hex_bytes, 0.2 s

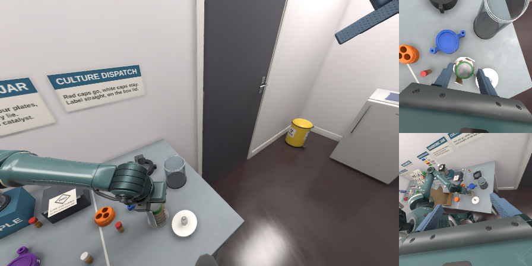R 219 -15 253, -76 62 21, 48 32 82, 110. L -150 453 278, -2 93 36, 100 1 3, 55. Base. Head 2 34. Camera 565, 0 56 83, 100 0 0

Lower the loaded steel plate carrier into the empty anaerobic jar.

8008008008008008000008628006F98187C872180F800800800800800
